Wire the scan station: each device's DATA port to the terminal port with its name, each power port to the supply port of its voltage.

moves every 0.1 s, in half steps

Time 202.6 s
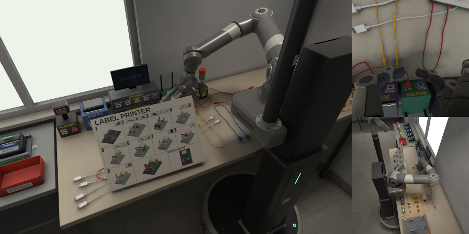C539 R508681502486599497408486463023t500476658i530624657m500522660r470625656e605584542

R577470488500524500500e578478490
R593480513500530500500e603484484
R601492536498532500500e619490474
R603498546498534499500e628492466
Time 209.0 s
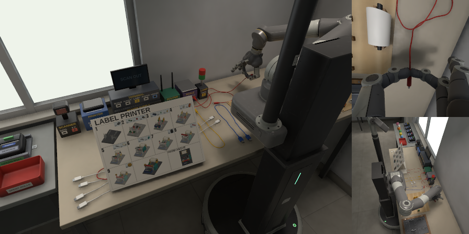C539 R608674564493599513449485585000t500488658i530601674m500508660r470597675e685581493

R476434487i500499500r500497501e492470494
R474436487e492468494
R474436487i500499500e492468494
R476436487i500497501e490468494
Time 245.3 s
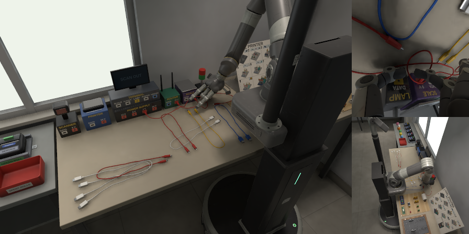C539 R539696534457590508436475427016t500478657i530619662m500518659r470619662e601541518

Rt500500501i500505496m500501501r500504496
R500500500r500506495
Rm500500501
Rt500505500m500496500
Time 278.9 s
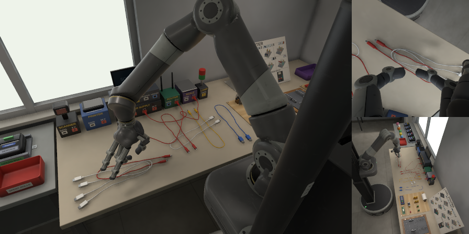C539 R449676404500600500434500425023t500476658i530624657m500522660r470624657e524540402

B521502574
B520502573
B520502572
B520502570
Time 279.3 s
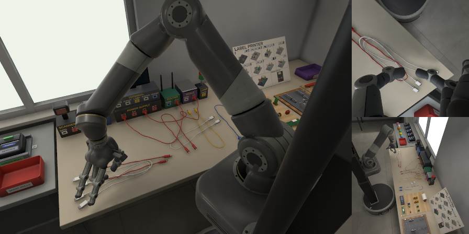C539 R430676381500600500454500411023t500476658i530624657m500522660r470624657e503540397

B519502568
B518502565
B518502563
B517502561
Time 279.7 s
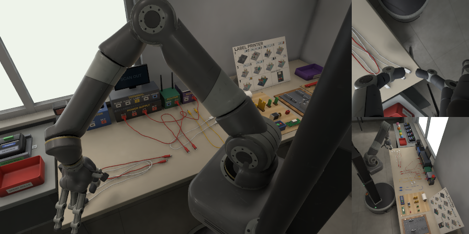C539 R418676357500600500474500403023t500476658i530624657m500522660r470624657e486540389

B516502557
B515502553
B514502551
B513502548
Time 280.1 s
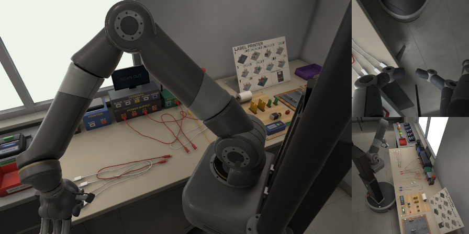C539 R412676336500600500492500400023t500476658i530624657m500522660r470624657e473540379

B513502544
B512502540
R500500502 B510502536
B509502533
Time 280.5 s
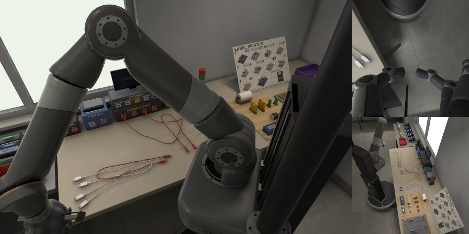C539 R410676321500600500505500400023t500476658i530624657m500522660r470624657e465540370

B508502530
R498500500 B507501525
B506501521
B505501518
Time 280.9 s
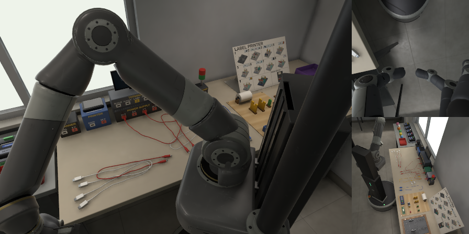C539 R410676311500600500512500401023t500476658i530624657m500522660r470624657e460540364

R500500502 B503501514
B502501510
B501501507
hold
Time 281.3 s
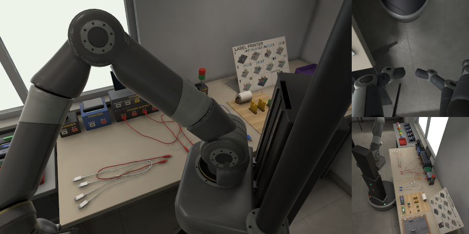C539 R410676309500600500514500401023t500476658i530624657m500522660r470624657e459540363

hold
hold
R499472513500498500500t500495500m500505500 B500500500
R497450530498496500500
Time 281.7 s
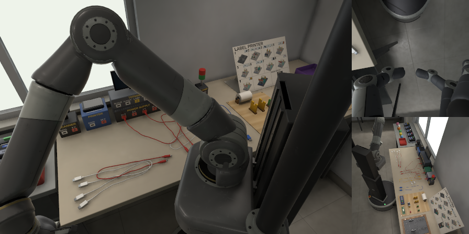C539 R409672310500600499516500401026t500474658i530624657m500524660r470624657e460538363

R491466568496494499500
R487498604495492497500
R483512621495490497500
R484514623493490497500
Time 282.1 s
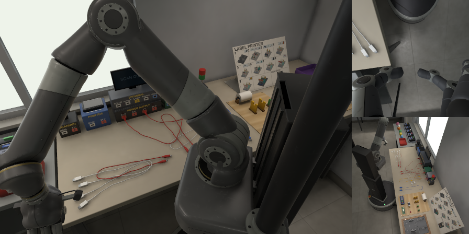C539 R407671333501600496522495403032t500472658i530624657m500527660r470624657e465536377

R485512621493490497500
R485512621496490499500
R483512621496490499500
R485514619495490497500
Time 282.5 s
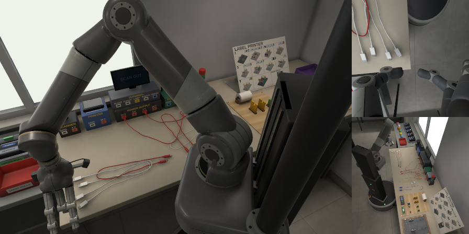C539 R404674360503600491530490405032t500471658i530624657m500527660r470624657e469539394

R483516619496490499500
R481520613496490499500e510538568
R482522590498494499500
R482524566
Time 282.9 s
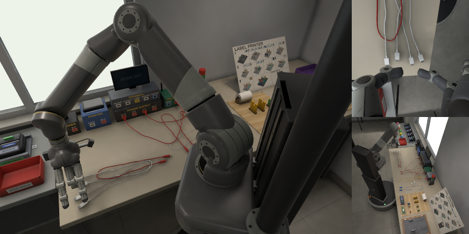C539 R400678382505599487535487407032t500471658i530624657m500527660r470624657e472547408

R483524549500498500500
R483524543
R484526545
R481528543
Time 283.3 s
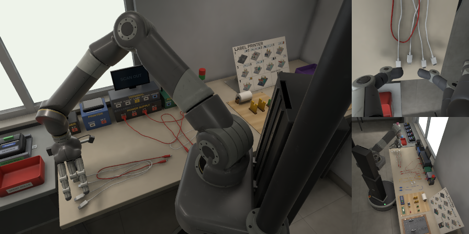C539 R396684392505599487536486408032t500471658i530624657m500527660r470624657e470554413

R480528539500498500500
R484526537
R489516525
hold
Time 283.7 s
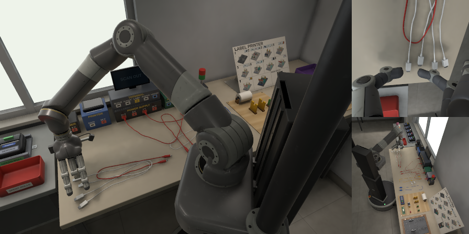C539 R393689399505599487537486408032t500471658i530624657m500527660r470624657e467560416

hold
R501500498
R502504500t500506500m500496500
R507522503m500495500
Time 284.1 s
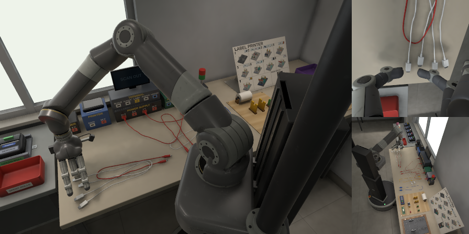C539 R393689399505599487537486408028t500473658i530624657m500525660r470624657e467560416

R514540505t500506500m500495500
R514544505m500495500
R511538504t500502500m500496500
R506530499t500499500m500499500
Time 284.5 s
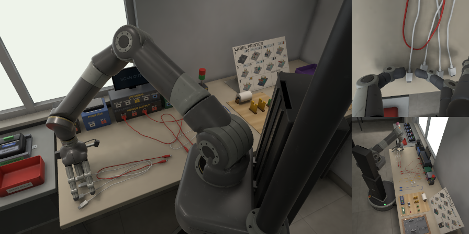C539 R396699400505599487537486408019t500478658i530624657m500520660r470624657e466564417

R501524496t500500499i500499501m500497499r500499501
R501512498t500502500i500501500m500499500r500501500
R502504500t500501499i500499501m500497499r500499501
Rt500503499i500494505m500495498r500494505
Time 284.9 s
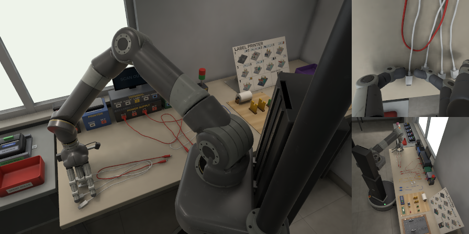C539 R396701399505599487537486408016t500478657i530623658m500518659r470623658e465566417

Rt500503499i500491507m500495498r500491507
Rt500504498i500492506m500493497r500492506
Rt500504498i500495504m500494498r500495504
Rt500502501i500513489m500500503r500513489
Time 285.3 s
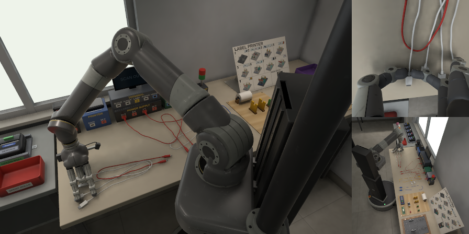C539 R396701399505599487537486408005t500482656i530610669m500510656r470610669e465566417

Rt500503502m500499504
Rt500503502i500513489m500499503r500513489
Rt500504501m500496501
Rt500505500m500496500
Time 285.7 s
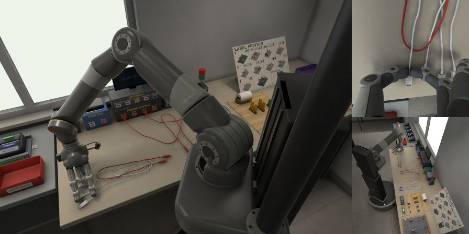C539 R396701399505599487537486408000t500485658i530621661m500509660r470620661e465566417

Rt500505500
Rt500505500
Rt500500499i500503497m500497498
Rt500501498i500501499m500493496r500501499
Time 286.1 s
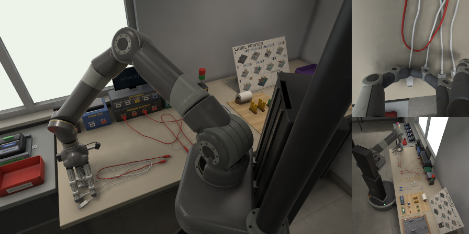C539 R396701399505599487537486408000t500488658i530620661m500509661r470621661e465566417

Rt500502497i500497503m500492495r500497503
R500494500t500504497i500495504m500492495r500494505
R501470504500506500500t500505497i500494505m500492495r500493505
R501448514500516500500i500494505m500491495r500493505
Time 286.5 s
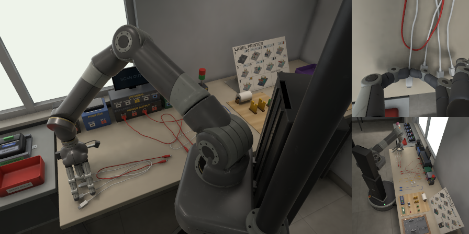C539 R396697400505599487534486407000t500487658i530615665m500508660r470614666e466564417

R501454547502540500500i500494504r500494504
R500474580502564500500i500495503r500493505
R500488598502574500500i500496503r500493505
R501494602502576500500i500494504r500495503e521502520
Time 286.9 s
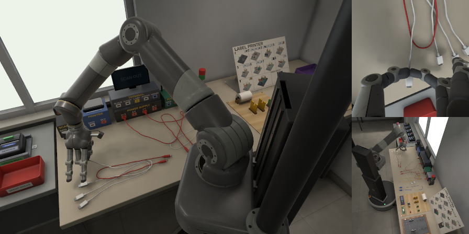C539 R396691418499599488486488402000t500487658i530609670m500507660r470607671e472559419

R500494605504576499500r500501500e517506519
R501496602504574499500i500499500
R501494602504574499500i500500499
R501496600504574499500i500499500
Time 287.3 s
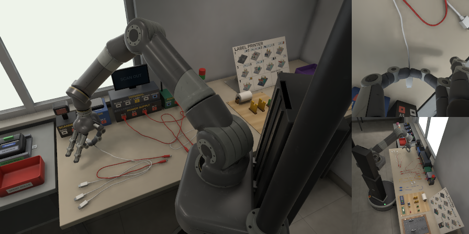C539 R397690441494600492434490426000t500487658i530605672m500507660r470606671e475560422

R497502593502568500500i500495503
R494512581502558500500i500493504
R492524561502540500500
R490532537502520500500i500498501r500501499
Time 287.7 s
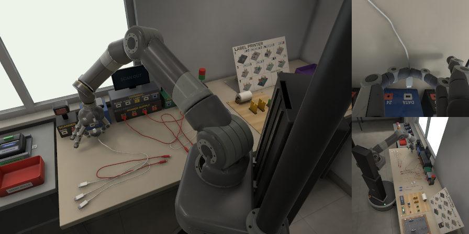C539 R395694457493600495411491456000t500487658i530599675m500507660r470607671e473566425

R493524516502508500500i500499500
hold
hold
Ri500497501
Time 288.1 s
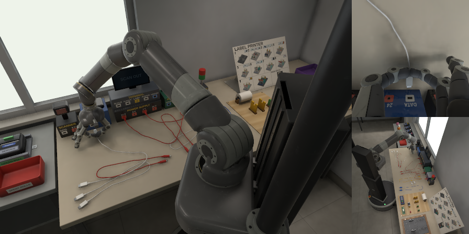C539 R395696458493600496410492458000t500487658i530598675m500507660r470603673e471569425

hold
hold
R497498503
R496498507
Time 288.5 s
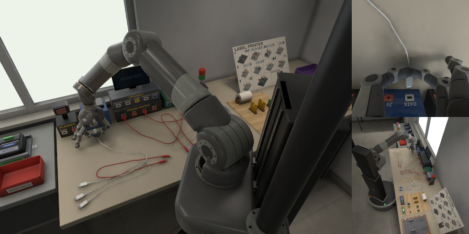C539 R394696459493600496410492457000t500487658i530595676m500507660r470603674e471569425

R494498510
R496498507
R496498507500502502500
R494498508
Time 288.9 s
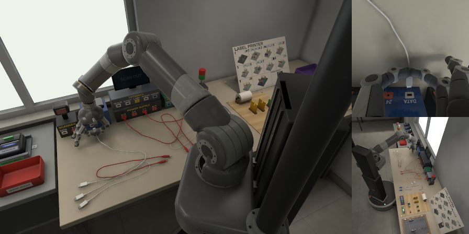C539 R393695461492600497410491458000t500487658i530595676m500507660r470603674e471570425

R494498510
R496498507
R496498507
R494498508
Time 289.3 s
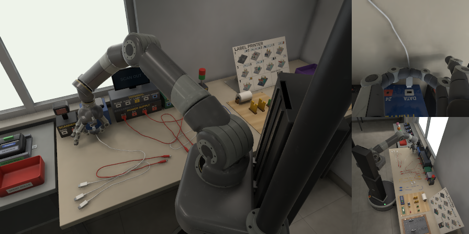C539 R392695462492600497410491458000t500487658i530595676m500507660r470603674e470572426

R494498508
R494498510
R496498509500502500500
R496500507
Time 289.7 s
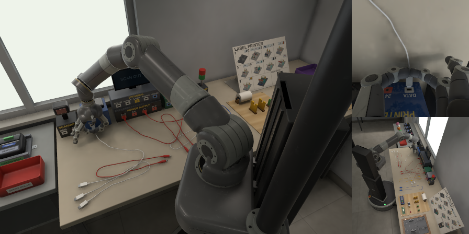C539 R391694464492600497409491459000t500487658i530595676m500507660r470603674e470573426

R494498508
R496498507
R496502507
R496504507
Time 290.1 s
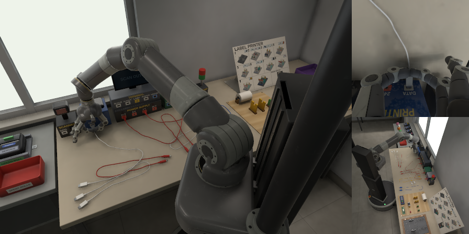C539 R389695466492600497409491459000t500487658i530595676m500507660r470603674e469575426

R497506507
R497506507
R497502507
R497496507
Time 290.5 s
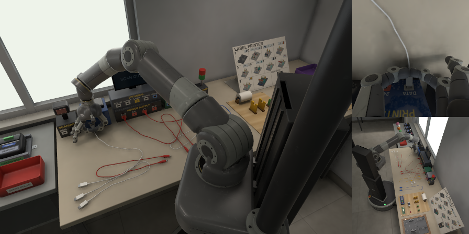C539 R389696467492600496409491459000t500487658i530595676m500507660r470603674e468577426

R497492505500496500500
R497490505500490500500
R496490507500488502500
R496490509500490502500
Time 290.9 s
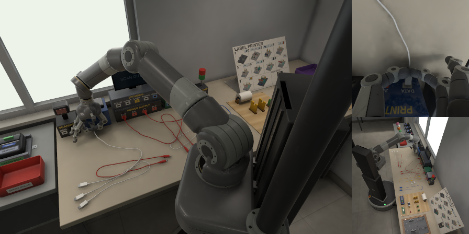C539 R388694467492600495412491453000t500487658i530595676m500507660r470603674e468578427

R497490513502494500500
R495494515
R493496516
R494496520
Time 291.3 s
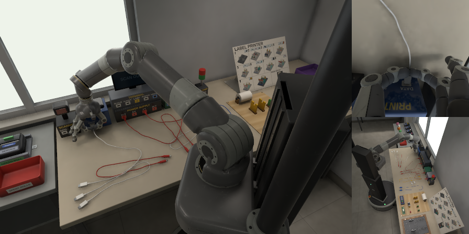C539 R388693468493600495413491452000t500486659i530595676m500507660r470603674e468579427

R495496524
R493496524
R493496524
R491494525
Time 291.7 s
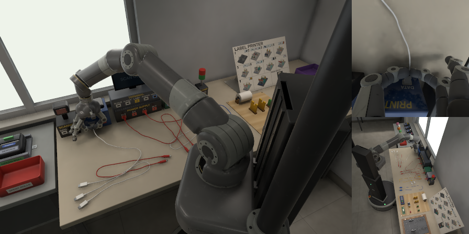C539 R387694469493600495413491452000t500486659i530595676m500507660r470603674e467580427

R491494525502498501500
hold
hold
R498496511
R501498498t500507496r500506496
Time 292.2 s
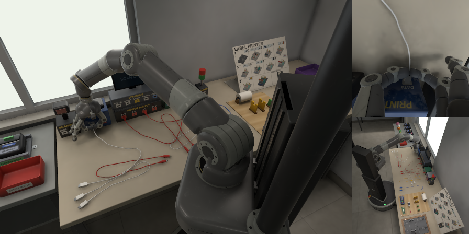C539 R387694469492600495413491452000t500486659i530595676m500507660r470603674e467580427

R501498496t500504497i500507496m500496497r500510494
Rt500499498i500517491m500504499r500517488
Rt500495499i500522487m500509500r500512491
Rt500495499i500520487m500510500r500514489
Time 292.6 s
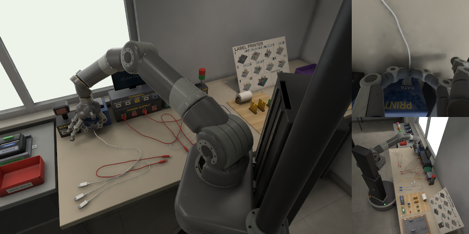C539 R388693469492600496413491451002t500484658i530610668m500510659r470616665e468578427

Rt500495500i500514489m500507501r500507493
Rt500497500i500508493r500507494
Rt500499500
R503496497t500497500i500505496m500504500
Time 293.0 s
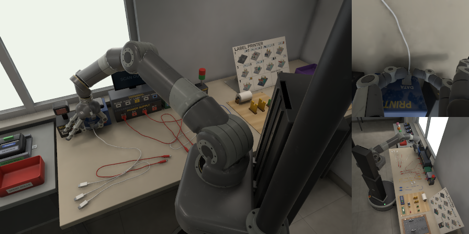C539 R387693469492600496413491451013t500480658i530621661m500517660r470625657e468578427

R510480481500504500500t500495500m500505500
R516460463500508500500t500496500i500504496
R523450456500508500500i500501499
R529454456500512500500
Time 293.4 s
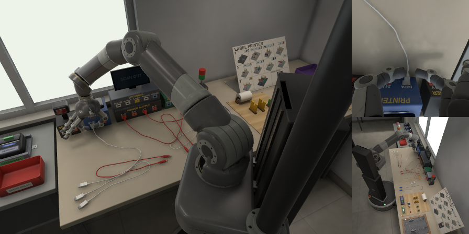C539 R391686462492600496411491455021t500477658i530625657m500521660r470625657e471567424

R545464463498528500500
R565472469498544500500
R587484478500562500500
R603496484500574500500
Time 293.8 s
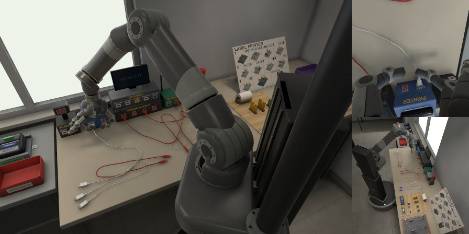C539 R405680455490600500401490487022t500476657i530625657m500522660r470625657e479550418

R610502487498580500500
R612504488498580500500
R613504490500580500500
R610504489500580500500
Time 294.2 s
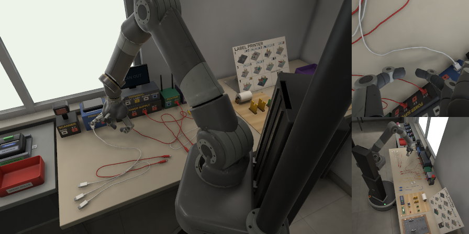C539 R430681453490599506412489547022t500476658i530625657m500522660r470625657e487537409

R610504489500580500500
R611504491500580500500
R611504491500580500500
R610504489500580498500
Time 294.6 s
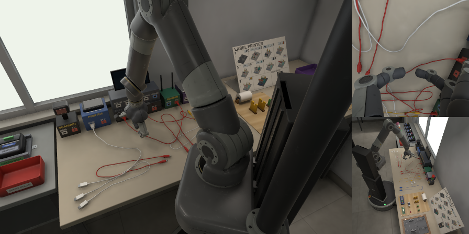C539 R454682450494599511456488589022t500476658i530625657m500522660r470625657e491529401

R610504489500580498500
R609502491501578498500
R611504491501578498500
R609504491501580498500e511492493
